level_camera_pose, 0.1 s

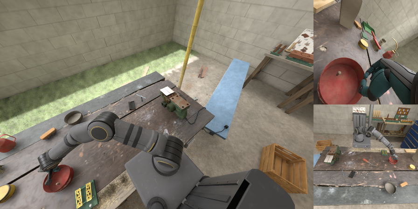R -560 679 74, -1 100 -3, -100 -1 -3, 1, tips 14 28 91, 15 46 92, 6 37 57. Base. Head -38 52. Camera 1560, 0 78 62, 100 0 0
R360670269499600497400499497001t500500500i500500500m500500500 B500500500 E500500

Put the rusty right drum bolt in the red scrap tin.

R359671268498600497400498497000t500502499i501496498
